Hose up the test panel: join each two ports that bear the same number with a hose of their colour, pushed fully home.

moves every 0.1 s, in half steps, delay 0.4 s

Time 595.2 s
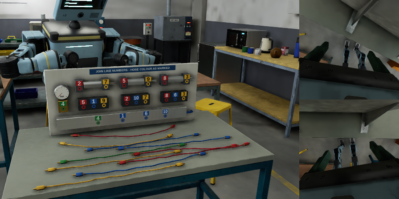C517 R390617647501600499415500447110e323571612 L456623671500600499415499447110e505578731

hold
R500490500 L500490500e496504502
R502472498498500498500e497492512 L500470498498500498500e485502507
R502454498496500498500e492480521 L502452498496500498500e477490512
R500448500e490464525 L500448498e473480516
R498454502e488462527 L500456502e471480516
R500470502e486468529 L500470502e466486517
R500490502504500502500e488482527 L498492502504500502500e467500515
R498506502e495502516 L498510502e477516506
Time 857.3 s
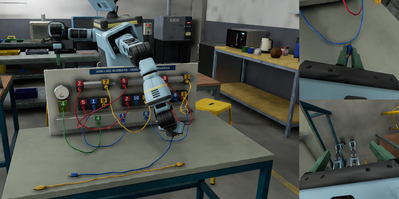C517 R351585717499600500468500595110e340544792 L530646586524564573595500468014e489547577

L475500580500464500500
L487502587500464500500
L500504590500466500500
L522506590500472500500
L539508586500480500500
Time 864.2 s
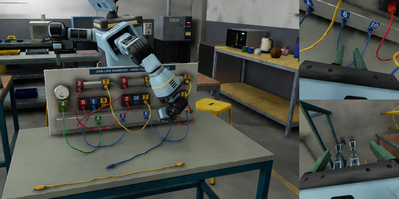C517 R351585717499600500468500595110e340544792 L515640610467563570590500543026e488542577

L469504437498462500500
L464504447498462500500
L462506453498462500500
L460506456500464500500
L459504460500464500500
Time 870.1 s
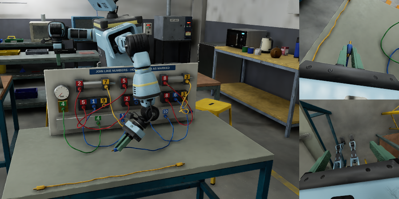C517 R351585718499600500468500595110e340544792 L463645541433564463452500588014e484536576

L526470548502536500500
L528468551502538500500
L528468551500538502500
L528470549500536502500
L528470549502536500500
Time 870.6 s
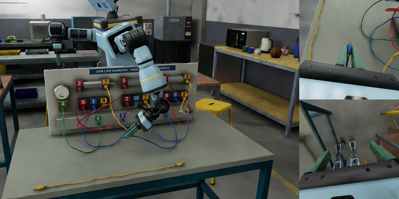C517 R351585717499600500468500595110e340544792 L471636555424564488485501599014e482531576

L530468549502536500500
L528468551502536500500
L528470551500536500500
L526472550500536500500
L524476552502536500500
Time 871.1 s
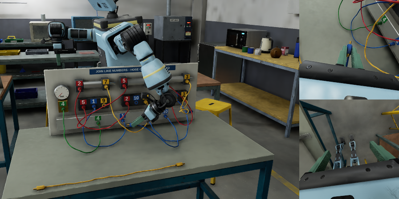C517 R351585717499600500468500595110e340544792 L479627569425564515520500598014e480528576

L520480552502536500500
L516486554502536500500
L511490555500536500500
L505496557500536500500
L501502558502536500500
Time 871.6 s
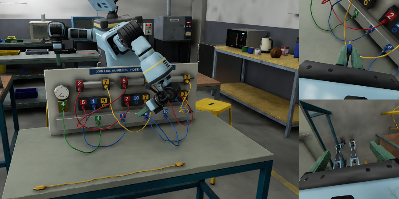C517 R351585717499600500468500595110e340544792 L486620583434564540552500585014e477524577

L495510560502536500500
L491516563500536500500
L486518569500536500500
L484518573500536500500
L482516571500526500500
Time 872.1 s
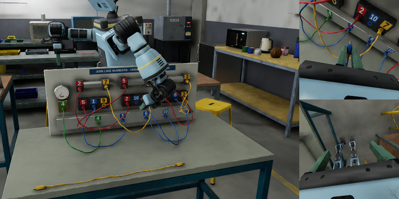C517 R351585717499600500468500595110e340544792 L489618598452564560578500563014e473520577

L480512567500516500500
L483506555
L489502537500502500500
L494502520
hold
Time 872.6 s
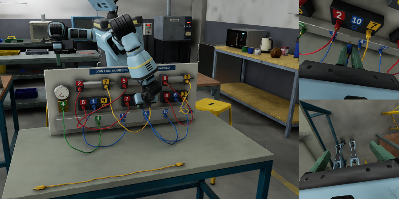C517 R351585717499600500468500595110e340544792 L485623618473564572593500536014e468517578

L498500500
hold
hold
L500498504
L497498510
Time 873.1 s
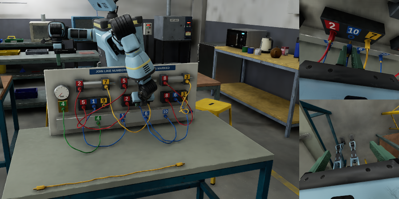C517 R351585717499600500468500595110e340544792 L482624627475564573595500532014e469517578

L495500512
L495500512
L497500512
L497500514
L495500514502498502500
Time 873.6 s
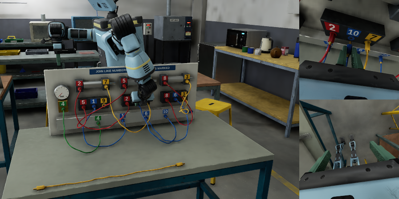C517 R351585717499600500468500595110e340544792 L482623628475564573595500532014e468517578

L495500514
hold
L495498510502500500500
hold
hold
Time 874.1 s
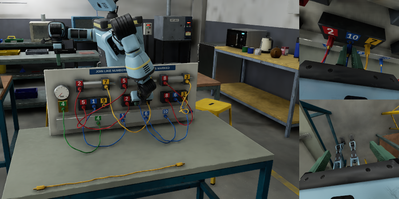C517 R351585717499600500468500595110e340544792 L481623631475564573595500533014e469517578

L490498523506498503500
L485496539510496505500
L482496543509496507500
L480494548511496507500
L480494550
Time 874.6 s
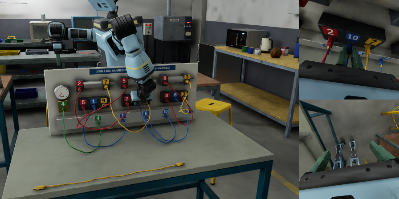C517 R351585717499600500468500595110e340544792 L481623631475564573595500532014e469517578

L480494550512498505500
hold
L480494546
hold
hold
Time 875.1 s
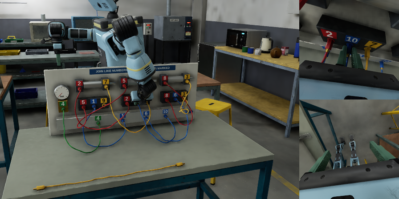C517 R352585716499600500468500595110e340544792 L480624633473562573594501534014e470518578

L480494550
L479494554
L477494554512496505500
L479494552
L485496533506498503500
L493498513500500498500
L496498504500502498500
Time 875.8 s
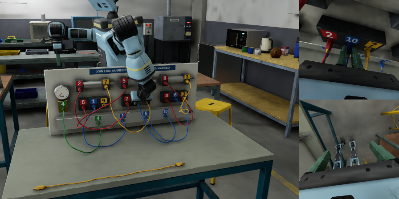C517 R352585716499600500468500595110e340544792 L480624633474562574594501533014e470517578

L498500498500502500500
L498500498500500500500
hold
hold
hold
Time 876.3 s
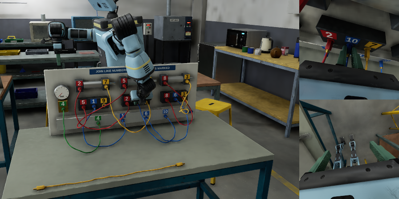C517 R351585718499600500468500595110e340544792 L480623633475564572595500532014e470517578

L498500500500500500512
L498500502
hold
L500498498
L505486484
L513472467e475482506
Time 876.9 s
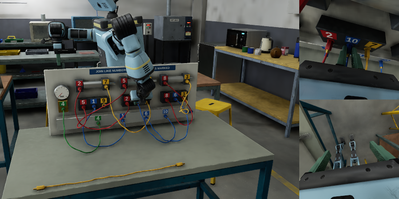C517 R351585718499600500468500595110e340544792 L480623633476564573595500532015e470517578

L531452461
L549434464502500500503
L560426477
L569428492
L574430506
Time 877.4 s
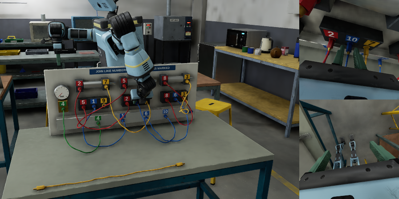C517 R351585717499600500468500595110e340544792 L481620630475564573595500532026e467514579

L579436515
L582448529
L581462541
L570480548
L556492547
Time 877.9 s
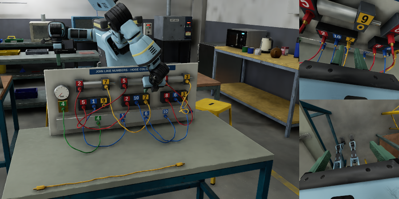C517 R351585717499600500468500595110e340544792 L498602625475564573595500532029e464506582

L541498538
L528500526
L515500513
hold
hold
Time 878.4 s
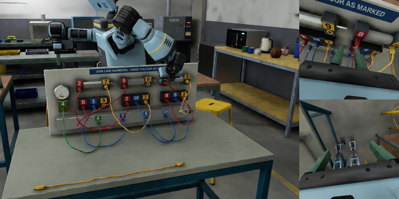C517 R351585717499600500468500595110e340544792 L518593636475564573595500532029e473510581

L500500500
L500502502
L499512512
L494522522
L494524524
L494520520
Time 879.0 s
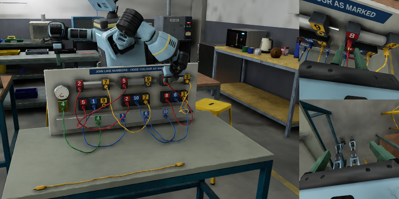C517 R351585717499600500468500595110e340544792 L522593639475564573595500532029e476512580

L495512514
L497506508
hold
hold
L500500500500500500471
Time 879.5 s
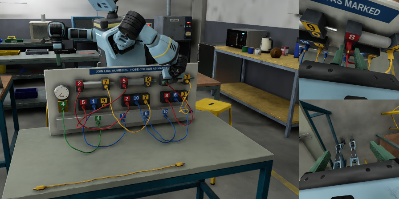C517 R351585717499600500468500595110e340544792 L521598644475564573595500532029e479515580

hold
hold
hold
hold
hold
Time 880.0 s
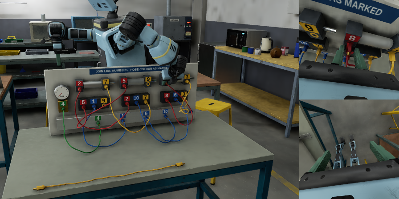C517 R351585717499600500468500595110e340544792 L521599645475564573595500532022e479516580

L492500517504498502500
L487498533508496505500
L482498547511496507500
L477496554515496507500
L477496554512492505500
L479494554506490503500
L477494554504496502500
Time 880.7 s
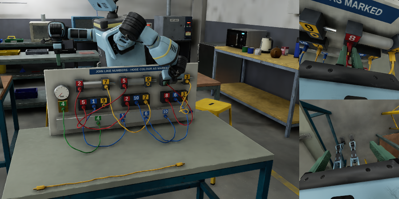C517 R352585717499600500468500595110e340544792 L521599645475563573595500533014e479516580

L477494554504502502500
L475496554510504505500
L477498554516504505500
L497496512498498500500
hold
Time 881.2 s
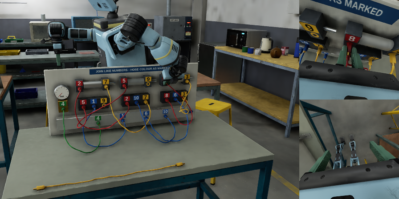C517 R352585716499600500468500595110e340544792 L521599645473565571594501534014e480516580

hold
hold
L497496516504500500500
L497496514
L497498510
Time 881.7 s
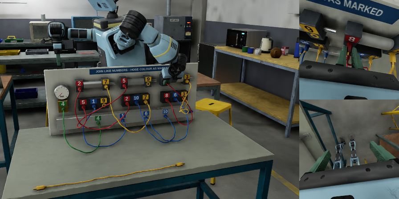C517 R351585718499600500468500595110e340544792 L521598645474567569594502533014e480514581

L497498508
L497498506
L500498504
hold
L499500506506500501500
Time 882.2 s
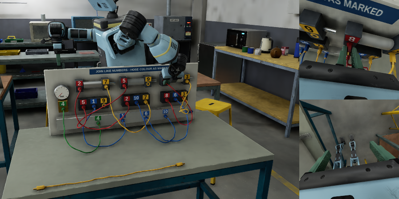C517 R351585717499600500468500595110e340544792 L521598645475567570594502533014e479514580

L499500510510502501500
L501500506
L504500500504502498500
L504500498
hold
hold
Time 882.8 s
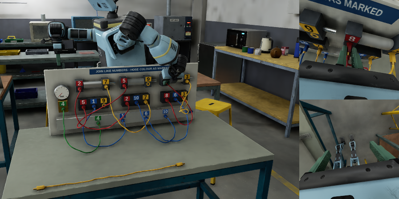C517 R351585717499600500468500595110e340544792 L521599645475565572595501533014e479516580

L504500502500502500512
L502498504
hold
L502498498
L506486482
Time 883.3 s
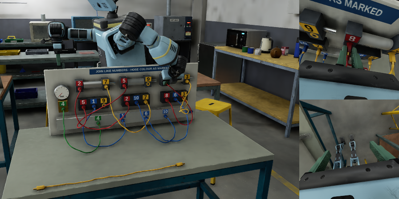C517 R351585717499600500468500595110e340544792 L521599645475564573595500532014e479516580

L511476461500502500500
L514484433500512500500
L513498413502524500500
L510516410502534500500
L505532416500536500500
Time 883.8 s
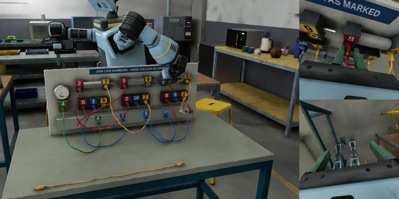C517 R351585717499600500468500595110e340544792 L521597644475564573595500532026e479515580

L503540422500536500500
L502542424500538500500
L503542422500538500500
L503542422498538500500
L502542424498538500500
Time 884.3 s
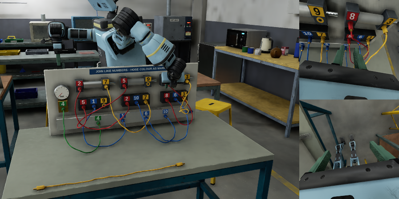C517 R351585717499600500468500595110e340544792 L524598623493563577600500509026e471512580

L502542424500538500500
L500542424500538500500e489530487
L500542424500538500500e487532489
Re502500500 L500542424500538500500e491532489
L501542422500538502500e495532492
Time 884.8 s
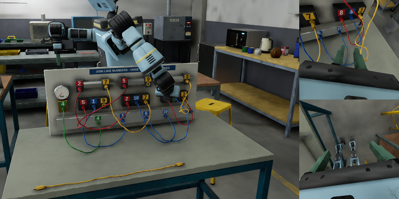C517 R351585717499600500468500595110e340544792 L525610601521563574596500473026e467516578

L503540422500538502500
L504542424500536500504
L501542422498538500500
L498542424498538500500
L500540424500538500500e518536496
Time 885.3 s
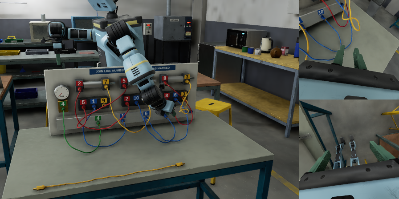C517 R351584717499600499468500595110e340543792 L524621580546564562580500440026e465524575

L501540422500538500500e536534499
L501542422500538500500e546538502
L500542424500538500500e552544504
L502538434500534500500e552546506
L499532444500528500500e553542513
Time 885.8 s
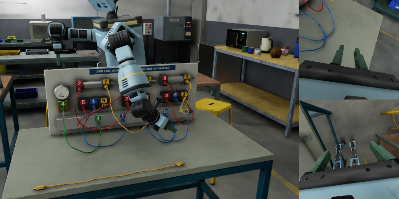C517 R351585717499600500468500595110e340544792 L525633559565563542554500416030e467535574

L500522456500522500500e545536512
L501516470498516500500
L499510484
hold
hold
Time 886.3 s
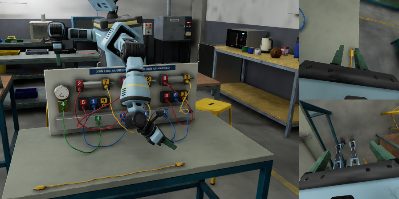C517 R351585717499600500468500595110e340544792 L525643539575563519524500403030e482547575

hold
L508516503500498500500
L518534504500496500500
L528554504500492500500
L528566504500490500500e528618545
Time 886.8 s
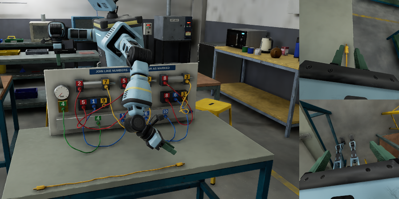C517 R351585717499600500468500595110e340544792 L525645535576563513517499402030e486551577

L519564510500492500500e503604536
L507548507
L500528500500500500500
L498516500
L500508500
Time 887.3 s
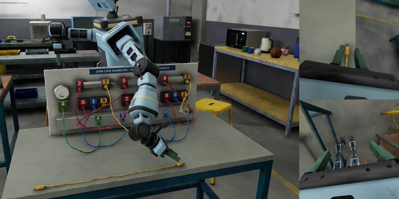C517 R352585717499600500468500595110e340544792 L530656536575564517523500403030e495570584

hold
hold
L500504500500500500470
L502502500
hold
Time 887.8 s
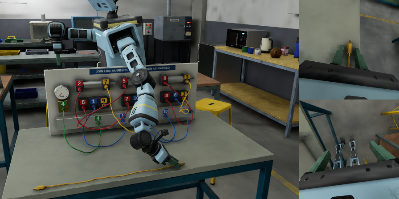C517 R351585718499600499468500595110e340544792 L530662536575563519525500403030e491580587

hold
hold
hold
hold
hold
L498480498
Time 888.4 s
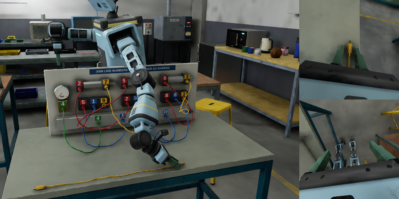C517 R351585718499600500468500595110e340544792 L530662537575563519525500403022e491580587

L494458496
L492446497500500502500
L492450499
L494470499
hold
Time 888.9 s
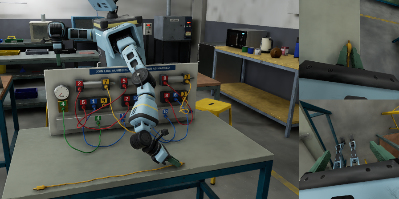C517 R351585717499600500468500595110e340544792 L530661536575563519524500403014e493578586

L500500500
hold
hold
B494500500
B482500500
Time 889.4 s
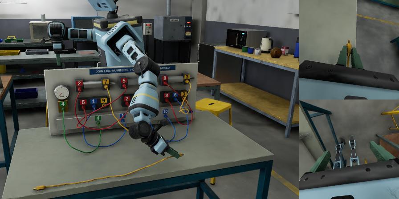C517 R351585717499600500468500595110e340544792 L529651536575564519524500403014e496565583

B469500499
B458500499
B449500500
B443500500
B439500499
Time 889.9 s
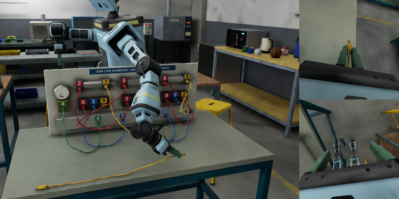C517 R355585719500600500468500595110e343544793 L532651537575563519524500403014e499565584

B438500499
B439500500
B442500500
B448500499
B457500499
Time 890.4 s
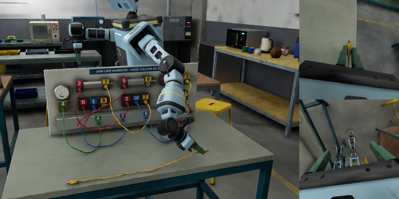C517 R385585729499600500468500595110e370544802 L562651547575564519524500403014e525565593

B468500500
B480500500
B491500500
hold
hold
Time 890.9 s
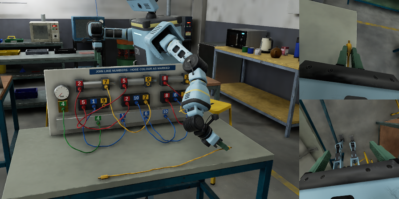C517 R413585739499600499468500595110e399544812 L589651556575564518524500403014e554565602

hold
hold
hold
hold
hold
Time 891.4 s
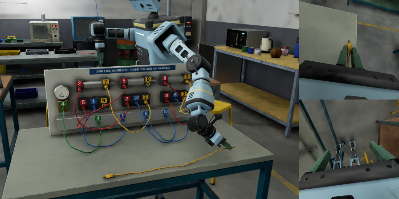C517 R415585739499600500468500595110e404544814 L592651557575564518524500403014e559565604

L485490511500492500500
L470482524500484500500
L457472530500476500500
L449466538500472500500e466444477
L444464539500472500500e435428466
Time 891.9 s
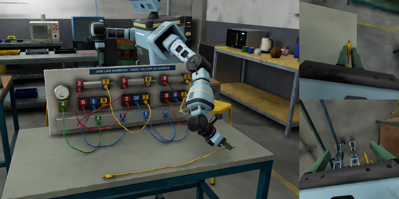C517 R415585739499600500468500595110e404544814 L592651558575564519525500403014e559565604

L446468540500472500500
L449470538500470500500
L444464539498468502500
L438458547498466502500
L434456549500464500500
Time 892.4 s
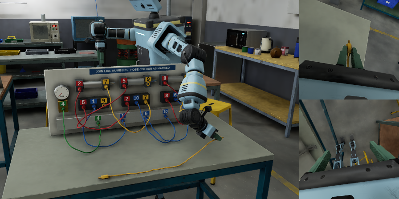C517 R415585740499600500468500595110e404544814 L579643567569563535546500411014e550552599

L431458550500462500500
L431458550500462500500
L432456548500462500500
L432458548500462500500
L431458550500462502500
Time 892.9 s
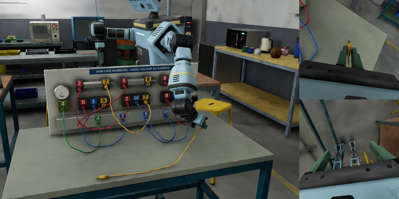C517 R415585740499600500468500595110e404544814 L562633579554564554571499430014e536537595

L431458550500464502500
L432458548500464500500
L432458548500462500500
L430458548500462500500e486450519
L430458548500464500500e488450521
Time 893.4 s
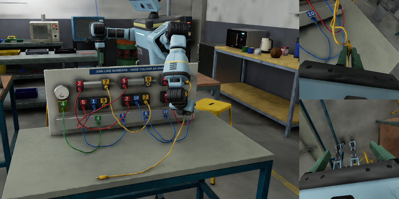C517 R415585739499600500468500595110e404544814 L544621593532565569591499459013e530523597

L432458548500464502500e494450524
L432458548500464502500
L432458548500464500500
L429458552500464500500
L429460558500464502500
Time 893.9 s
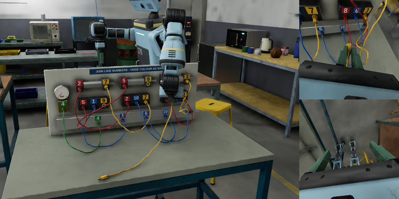C517 R415585740499600500468500595110e404544814 L524609607506565576600499493013e527509602

L441470561500472502500
L457482559500482500500
L470494550e517486513
L481500539
L492500523502500502500
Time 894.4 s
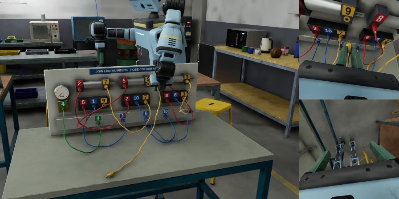C517 R415585740499600500468500595110e404544814 L506598622480565574596500526013e527494611

hold
L500500500500500500500
hold
hold
hold
